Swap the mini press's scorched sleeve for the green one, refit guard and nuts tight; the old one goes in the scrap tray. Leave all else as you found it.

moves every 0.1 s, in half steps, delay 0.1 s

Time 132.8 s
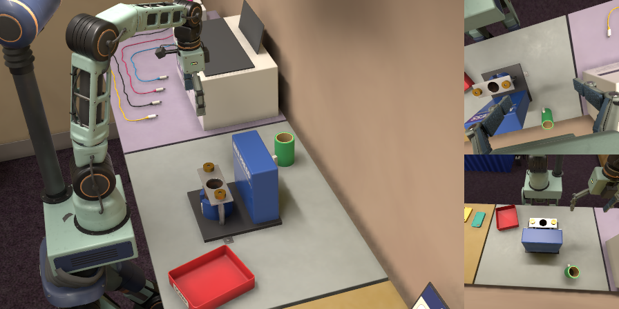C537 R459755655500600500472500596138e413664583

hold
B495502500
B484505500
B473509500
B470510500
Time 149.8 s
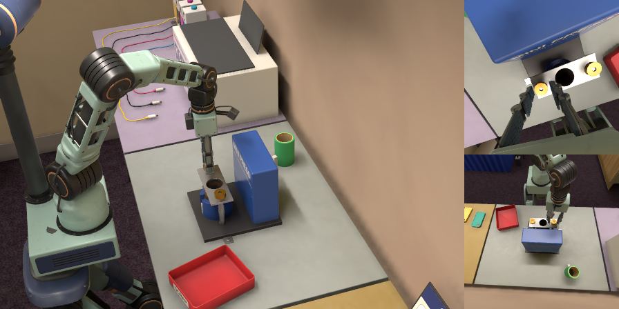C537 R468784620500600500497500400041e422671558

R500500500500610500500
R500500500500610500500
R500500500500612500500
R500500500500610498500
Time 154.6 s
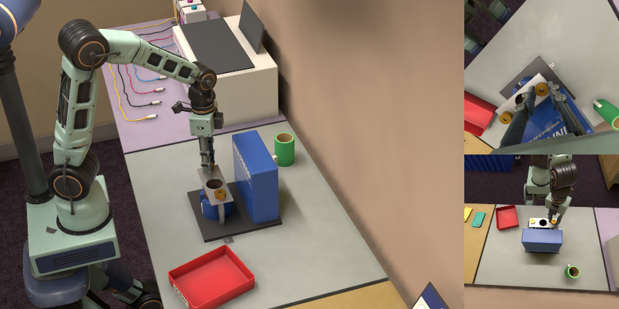C537 R468784620500600500497500600031e409666576

R500496500500390502500
R498496500500388502500e508502485
R498496498500388502500
R498496498500390502500
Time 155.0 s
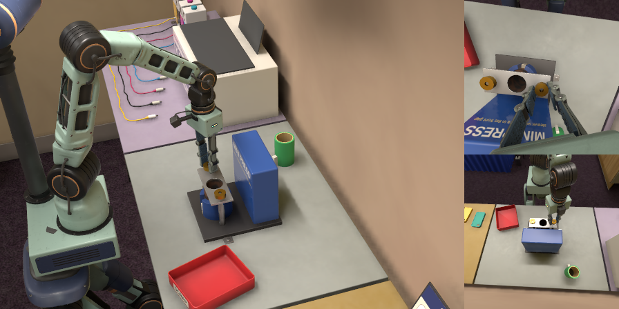C537 R468784620500600500417500556031e410666574

R498496498500390502500
R498494498500390502500
R498494498498390500500e514504482
R498494498498390500500
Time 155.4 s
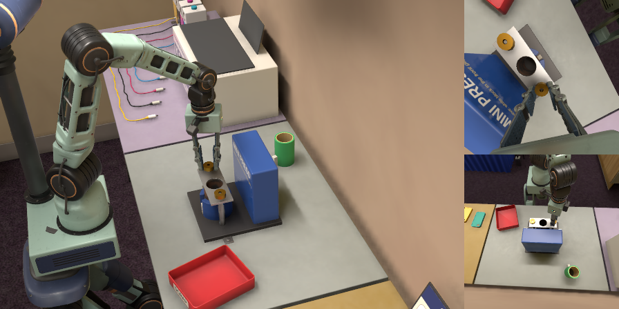C537 R468784620501600500401501487031e412666570

R498494498500390502500
R498494498500390500500
R498494498498390500500
R500494498498390502500
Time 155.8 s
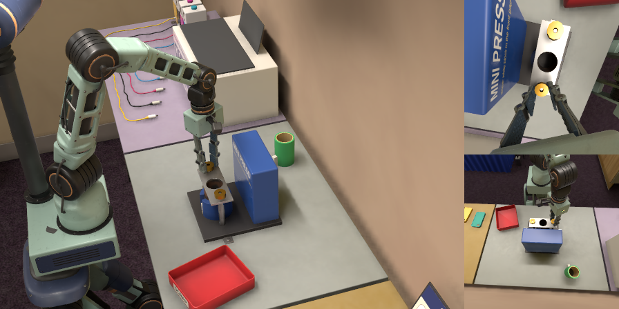C537 R468784620500600500443500418031e416668565

R498492498500390500500e531518458
R498492498500390500500e535522454
R500492498500396500500
R500492500500436500500
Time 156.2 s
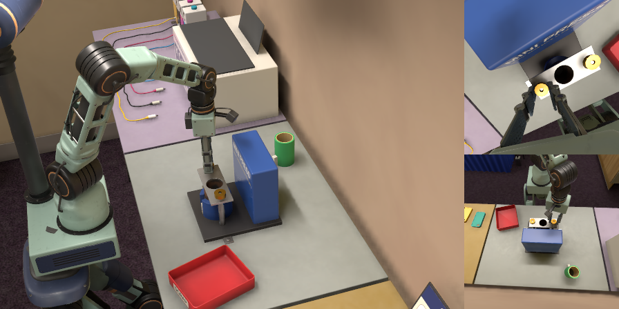C537 R468784620500600500521500402031e423672556

hold
hold
hold
R498480500
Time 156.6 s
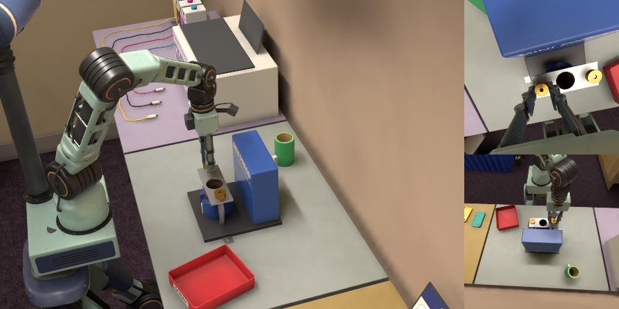C537 R468783620500600500530500405031e424673555

R496460504500512500500
R485464526498548500500
R472478552498582502500
R466490572500598500500
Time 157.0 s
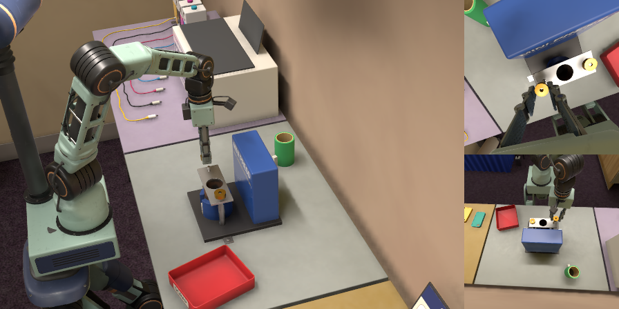C537 R464776628500600499487499401031e418669562

R462498575500602500500
R466510570500604500500
R471522560500602500500
R475536547502604500500
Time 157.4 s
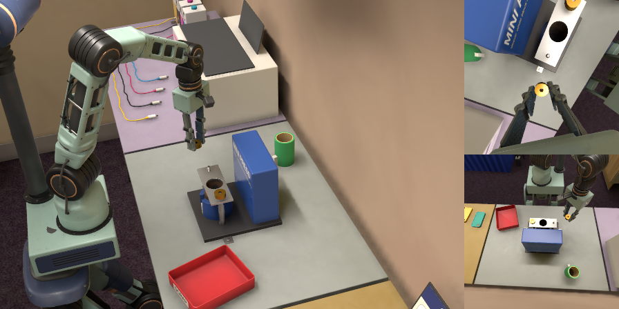C537 R457778641500600499428499430031e417668575

R480550537502606498500
R489564523500604498500
R494574515500602500500
R497582506502604500500
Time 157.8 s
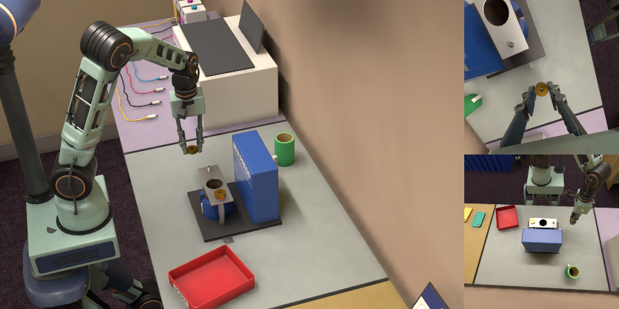C537 R454794647499600499401499512031e423671583

R498584500502602498500
R498580498500588498500
R500568500500568500500e530524533
R500550500500538500500e525520521
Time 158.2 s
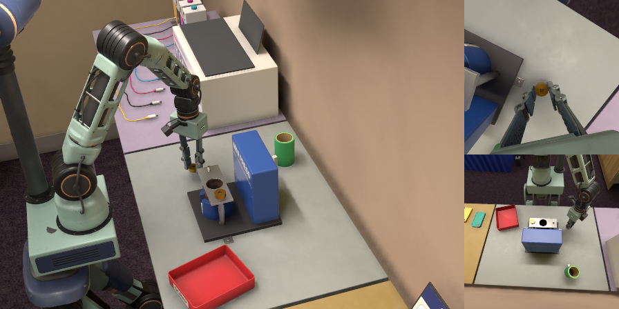C537 R454811647499600500424500565031e429676592

R498532500500514500500e516512514
R500514498
hold
R500506500
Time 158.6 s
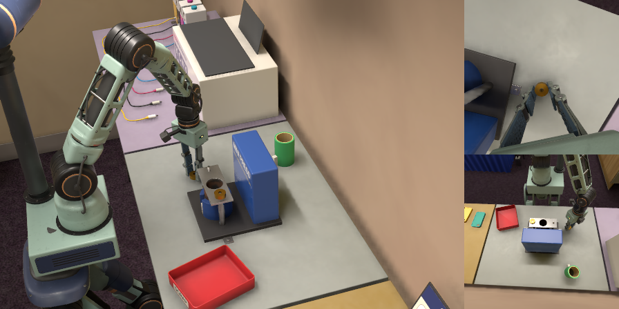C537 R454813647500600500426500567031e431677594

hold
R500506500500500500516
hold
hold
hold
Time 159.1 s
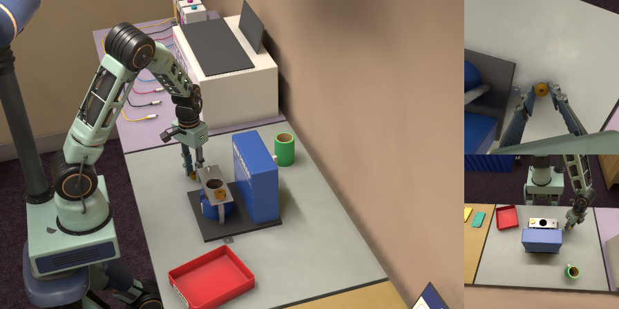C537 R454814647500600500426500568045e431677594

R500494498
R500476500500504500500
R500452500500516500500
R500426500500552500500
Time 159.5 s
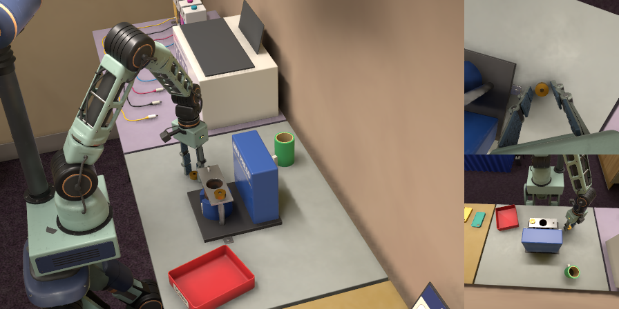C537 R454808647500600500430500571047e428675592

R502410500500588500500
R504408496500606500500
R505416487500610500500
R509428477498610500500
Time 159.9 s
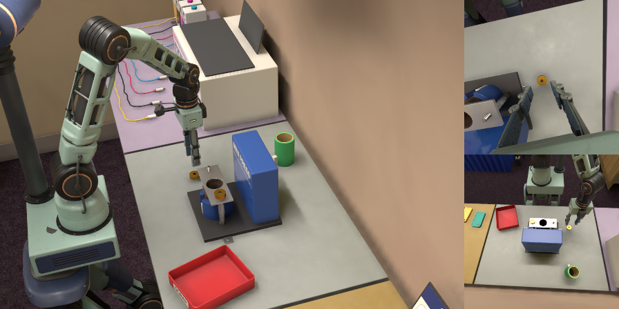C537 R454791646500600501485499599047e413668588

R514438464498610500500
R518454450500610500500
R523468439500610500500
R530482426498608500500
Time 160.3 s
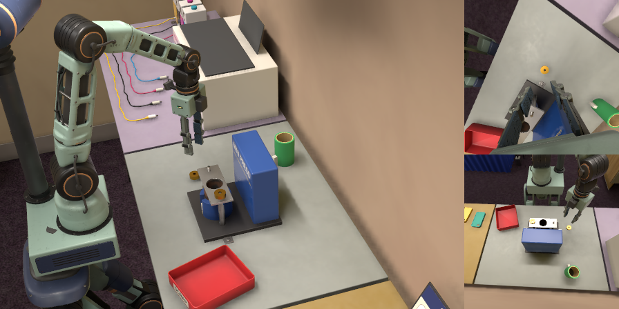C537 R458779637500600501564499577047e403665583

R535492417498608500500
R534498411500610500500
R536500407498610500500
R536500409498608500500
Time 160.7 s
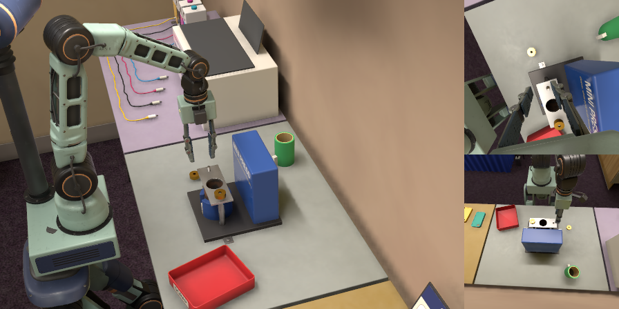C537 R466777616500600501600500493047e400664579

R536500411498608498500
R536500409498608498500
R534502411498606500500
R528504430498586500500
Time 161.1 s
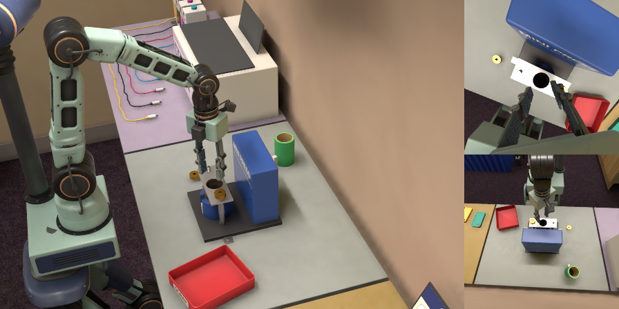C537 R473777598500600501571500429047e401664576

R519504456498560498500
R509502477498532498500
hold
hold
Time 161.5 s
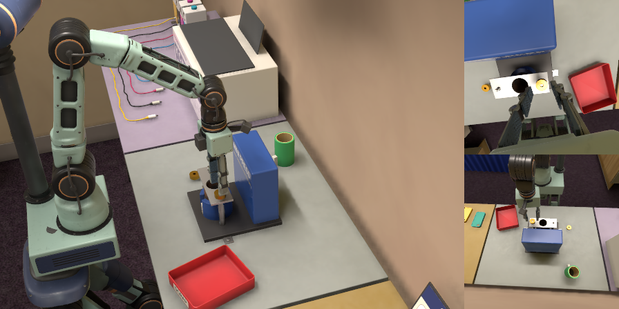C537 R477778590500600500539500408047e402664576

R500500502500500500500
hold
R500502500
R500516500
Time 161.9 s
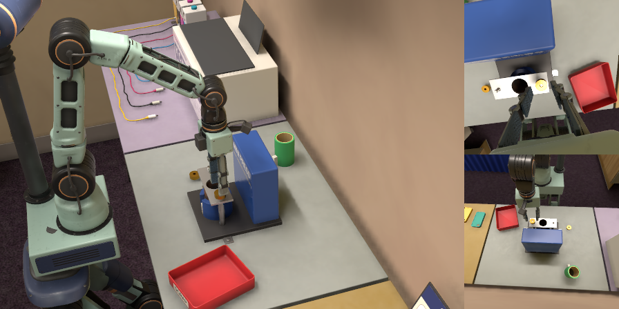C537 R477778590500600500539500408047e402664576

R500530502
R502532502
R500526500
R498516500
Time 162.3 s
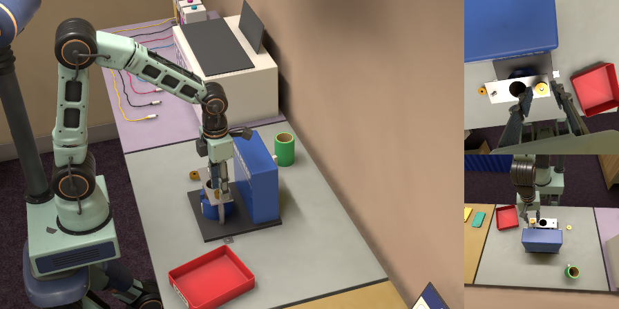C537 R477785590500600500539500408047e406665577

hold
hold
R500498500500500500460
R500498500500500500460
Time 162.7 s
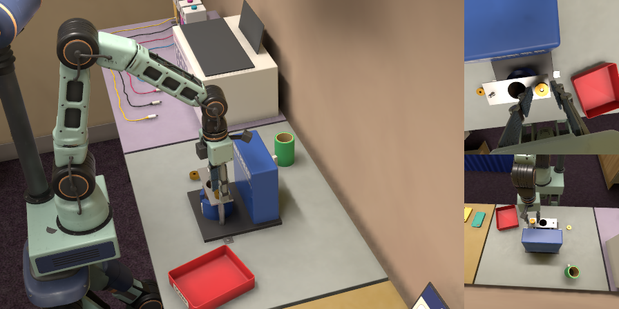C537 R477785590500600500539500408046e406665577

R502500500500500500460
R502500500500500500463
R500500500
hold
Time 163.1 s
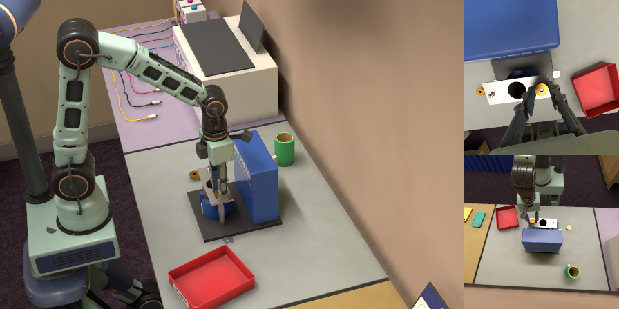C537 R477785590500600500539500408031e406665577

R500500500500492500500
R500500500500454500500
R500500500500412500500
R500500500500392500500
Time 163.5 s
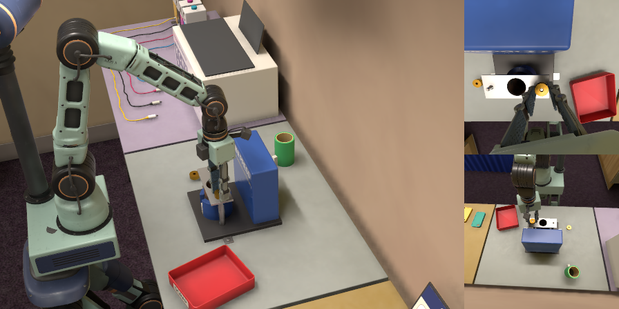C537 R477785590500600500575500434031e406665576

R500500500500390500500
R500500500500390502500
R500500500500388502500
R500500500500388502500
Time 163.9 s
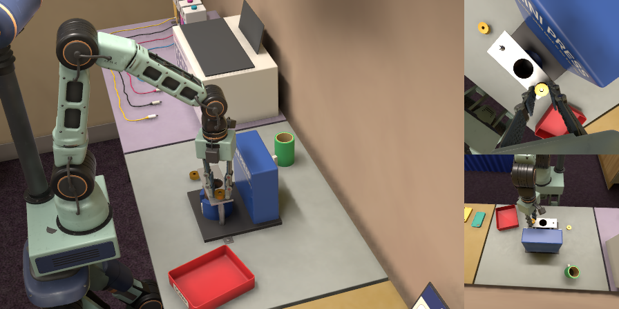C537 R477785590501600500600499501031e406665576

R500500500500390502500
R500500500500390502500
R500500500500390502500
R500500500500388502500
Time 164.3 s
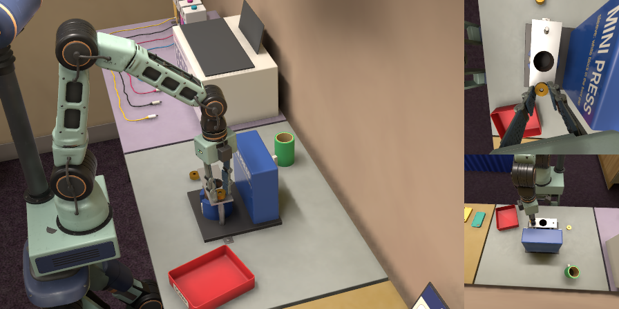C537 R477785590501600500567499574031e406665575

R500500500500388502500
R500500500500390502500
R500500500500390502500e509502489
R500500500498388502500
